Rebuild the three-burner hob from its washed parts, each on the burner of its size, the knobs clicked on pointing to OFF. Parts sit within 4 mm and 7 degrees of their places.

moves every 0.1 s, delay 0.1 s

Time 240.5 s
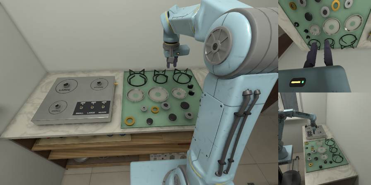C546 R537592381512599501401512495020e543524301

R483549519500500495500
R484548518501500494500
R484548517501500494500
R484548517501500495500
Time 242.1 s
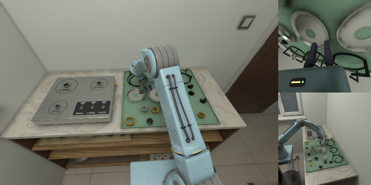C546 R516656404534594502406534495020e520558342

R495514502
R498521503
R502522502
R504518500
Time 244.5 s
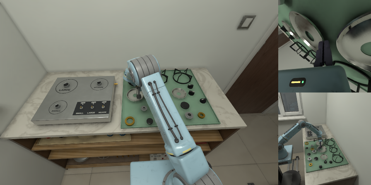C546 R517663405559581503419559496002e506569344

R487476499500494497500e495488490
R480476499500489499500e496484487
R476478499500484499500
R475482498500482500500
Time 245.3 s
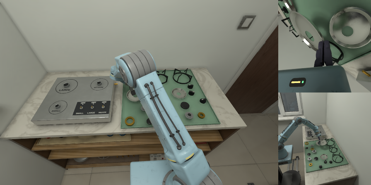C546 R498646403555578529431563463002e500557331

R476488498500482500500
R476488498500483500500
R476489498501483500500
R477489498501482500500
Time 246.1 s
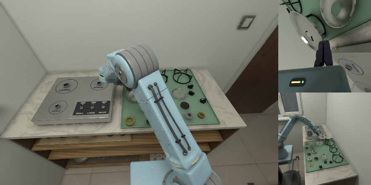C546 R479637402534578553458563435002e499549322

R476490498500482500500
R477492498500484500500
R477494498500485500500
R481497499501488500500
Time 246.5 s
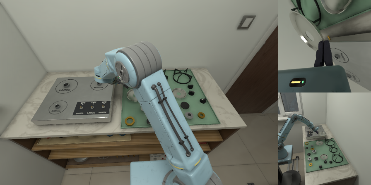C546 R468633401519578560477563426002e500546320

R486500499501493500500
R492501499500497500500
hold
hold
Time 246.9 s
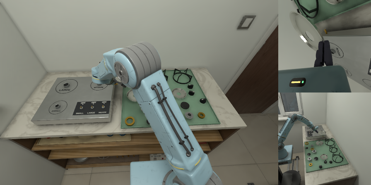C546 R463633400514578562484563424002e500546319

hold
hold
B500502500
B500509500
B500519500
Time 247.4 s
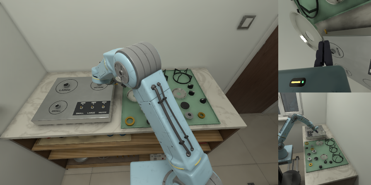C546 R463633401514578561484563424002e500547319

B500529500
B500537500
B500545500
B500552500
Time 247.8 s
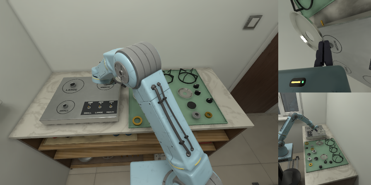C546 R463633401514578561484563424002e502547319

B500557500
B501561500
B501564500
B500565500
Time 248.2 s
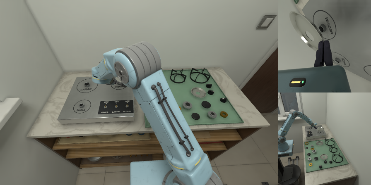C546 R463633400514578561484563424002e503547319

B500565500
B500564500
B500560500
B500555500
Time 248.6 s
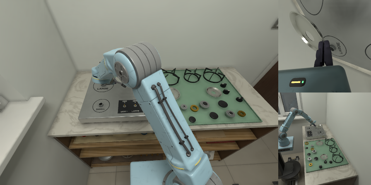C546 R463633401514578561484563424002e500546319

B500550500
B500543500
B500535500
B500525500
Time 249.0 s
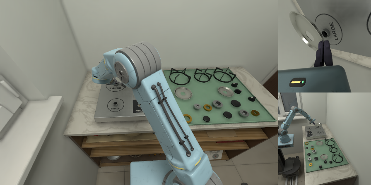C546 R463633401514578561484563424002e502546319

B500516500
hold
hold
hold
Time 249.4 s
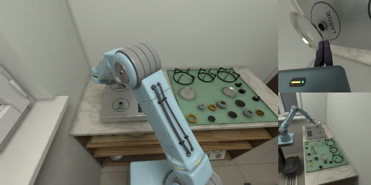C546 R463633401514578561484563424002e500546319

hold
hold
hold
R500508499
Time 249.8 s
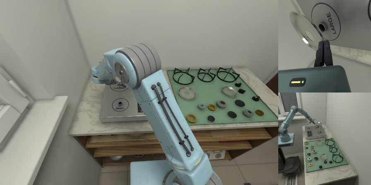C546 R463633401514578561484563424002e500546319

R500517499500500501500
R500524499
R500526499
R499523499
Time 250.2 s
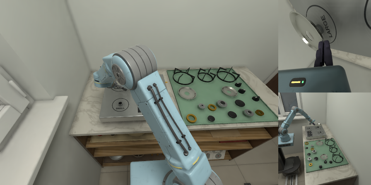C546 R463641400513578561483563424002e498549321

R500518500
R500513500
R500510499
R500509499
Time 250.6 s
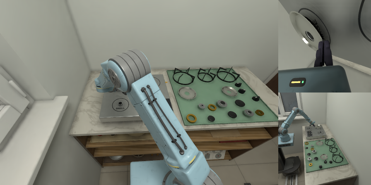C546 R463649400513578561483563424002e494553323

R500509499
hold
hold
hold
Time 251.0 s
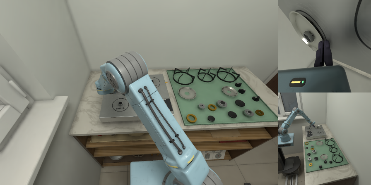C546 R463652400513578561483563424002e492555323

R500500499500500500510
hold
hold
hold
R499498497
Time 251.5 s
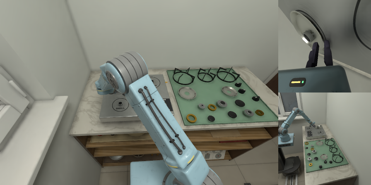C546 R463652400513578561483563424016e492555323

R498495492
R504490492500502500500
R517484497499504500500
R532483502497508501504
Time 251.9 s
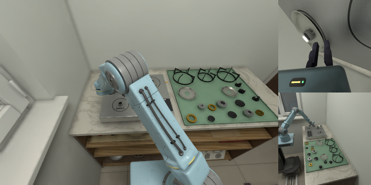C546 R463649397514578561482563424016e493553321

R545485505496514501500
R552489505496518501500
R552493505496519502500
R551495505496519502500
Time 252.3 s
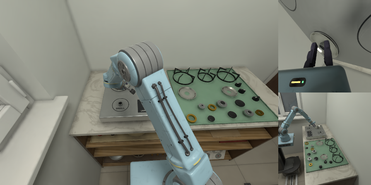C546 R481643399523581554467559426020e503546322

R550497505496518502500
R550498505496519503500
R549499504496519503500
R549501504496518503500
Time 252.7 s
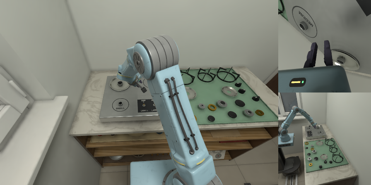C546 R503641401533585541444553436020e513544325

R549502505497519503500
R549502505497519503500
R549503505497518504500
R550505504498518504500
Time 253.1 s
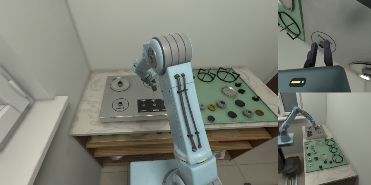C546 R528642403539589524424545454020e526545331

R550507504498519504500
R549508505498519504500
R551511505498519504500
R549515505499517504500
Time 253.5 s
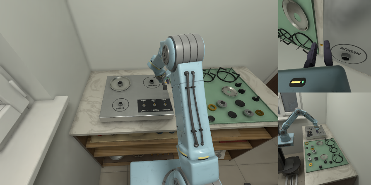C546 R547645405538592512412540474020e534547336

R547520504500515504500
R537522503500511503500e525515515
R522522502500506501500e516514512
R509516501
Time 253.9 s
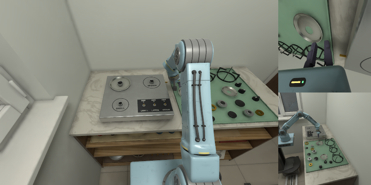C546 R567653407534594502406534494020e545554343

R502507500
hold
hold
hold
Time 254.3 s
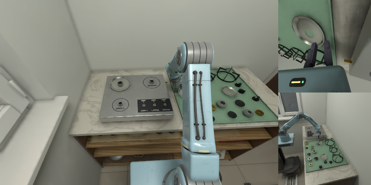C546 R570657407534594502406534496020e547556345

R502506501
R505514502
R507520502
R507520501
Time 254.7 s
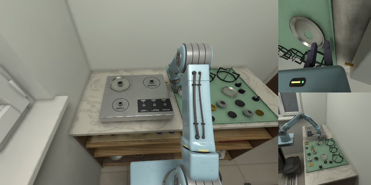C546 R571661408534594502406534495020e548558346

R506516501
R505512500
R504506500
R503502500
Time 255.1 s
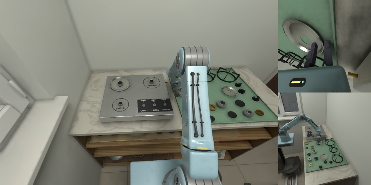C546 R573668408534594502406534495020e549563349

hold
R501500500
R501500500500500500480
hold
hold
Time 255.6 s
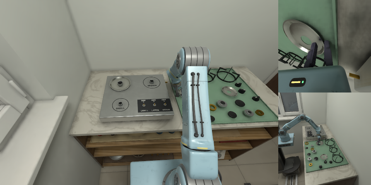C546 R574668408534594502406534495020e549563349

hold
hold
hold
hold
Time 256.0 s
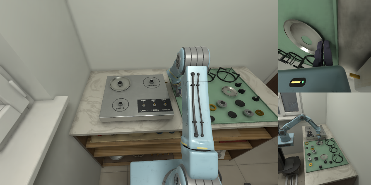C546 R574668408535594502406535496004e549563349

hold
R499499500500499496500
R499497500500499490500
R499495500500499487500
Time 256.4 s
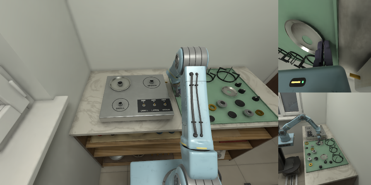C546 R574667408540592502409540496003e543563350

R500493500500500485500
R500491500501500485500
R499487501501500486500
R496479501500499491500
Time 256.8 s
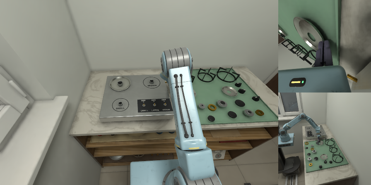C546 R574664408557582503418557496002e533565350

R490473502500499497500
R479470503500498500500
R468470505500497500500
R460472507500496499500
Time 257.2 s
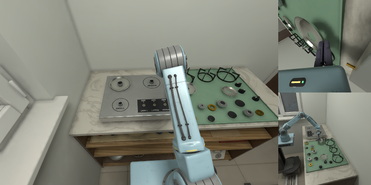C546 R567652409562578505422563494002e525559344

R457476508500495500500
R454481508500494500500
R454484508500494500500
R453486507500494500500
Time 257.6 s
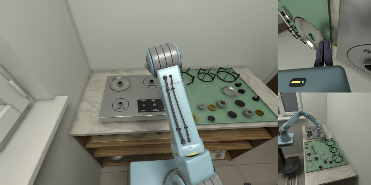C546 R550643412562578509423563489002e519557341

R453488508500494500500
R452490508500494500500
R452492508500494500500
R454494507500494500500
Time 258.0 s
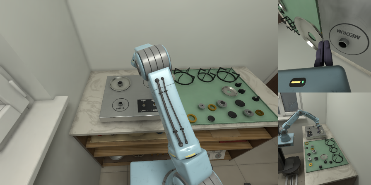C546 R527637415561578515424563481002e509558338

R459497507500495500500
R470501506500497500500
R481504503500498500500
R490503502
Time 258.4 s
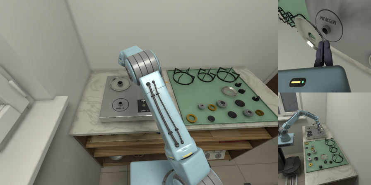C546 R512636418560578519426563476002e504562338

R497501500
hold
hold
hold
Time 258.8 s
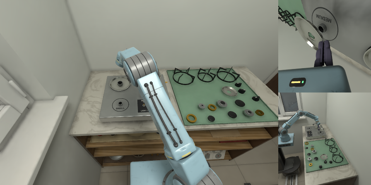C546 R509637418559578519426562476002e502563338

hold
hold
R501500500
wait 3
R500506500501500499500
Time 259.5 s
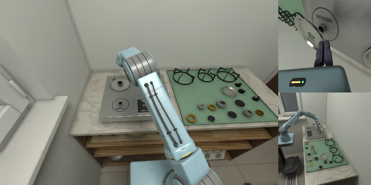C546 R510637418559578519426562476002e502563338

R500514499501500500500
R500520499501500500500
R500521499
R499518500
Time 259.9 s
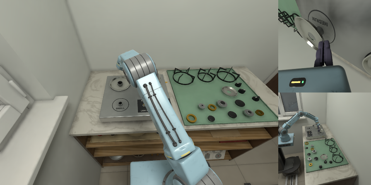C546 R510643418560578520426563477002e501565339

R500513500
R501509500
R500509500
R499509500
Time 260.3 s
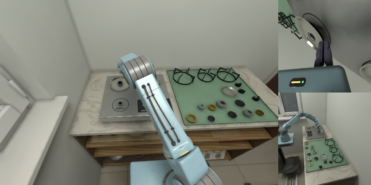C546 R510649418560578520426563477002e500568340

R499508499
R499504499
hold
hold
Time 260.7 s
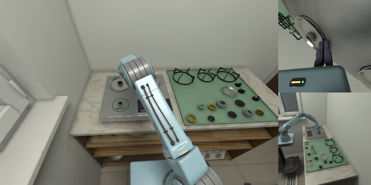C546 R509652418560578520426563477002e500570341

R500500500500500500510
hold
hold
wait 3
R499499500
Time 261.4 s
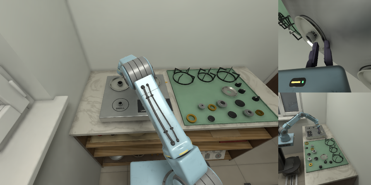C546 R509652418560578520426563477016e500570341

R495497498
R493493497
R503486497
R518481498500500501504
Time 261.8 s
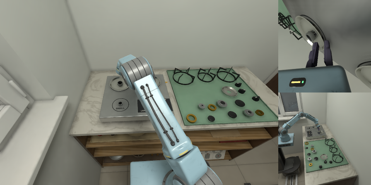C546 R508650417560578520426563477016e499569340

R535482498500500502500
R546487497499500503500
R552492496498500503500
R552496496499500503500
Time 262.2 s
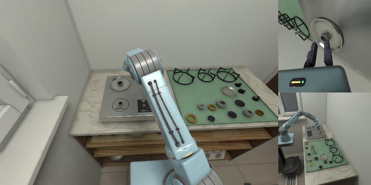C546 R521643416558579520424561476020e508560338

R552499497499500503500e535485501
R552500497499500504500e536487502
R553501496498500504500
R552501496498500503500
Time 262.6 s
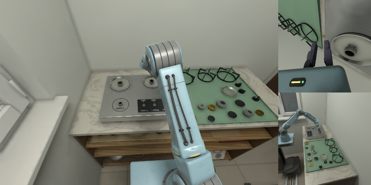C546 R544642415553582519421557475020e522553339

R552503496499500503500
R552503497499500504500
R552504496499500504500
R552505496499500503500
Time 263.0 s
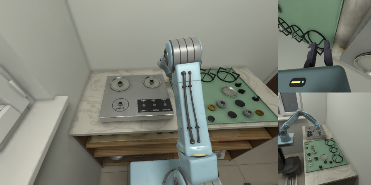C546 R568643413549586517418552474020e537551340

R552505496499500503500
R552505497499500504500
R552506497499500504500
R552507497499500503500
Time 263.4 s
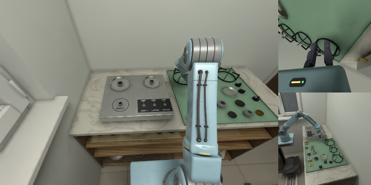C546 R591646411544588515416547473020e553552341

R552507497499500503500
R552507496499500504500
R552507496499500504500
R552508496499500503500
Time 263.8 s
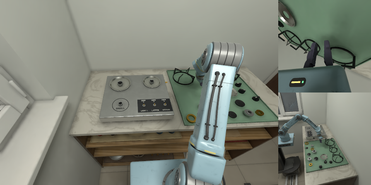C546 R617649410539591513413541472020e574557340

R551509497499500503500
R551510497499500503500
R550511497499500503500
R545511497499500502500
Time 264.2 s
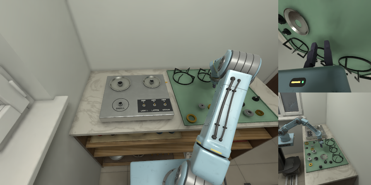C546 R637652408535593512412537471020e587564340

R534510498
R522508499500500501500
R511505499
hold
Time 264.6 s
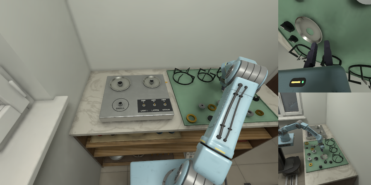C546 R652657407533594511411534471020e598573339

hold
hold
R502506501
R504513502
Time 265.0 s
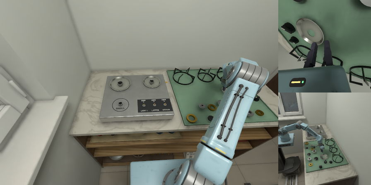C546 R653657407532594511411534471020e598574339

R506519502
R507519502
R506516501
R505511501
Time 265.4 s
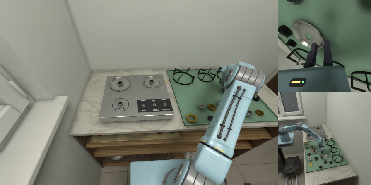C546 R656664408532594511411534471020e600580341

R503506501
R503502501
hold
hold
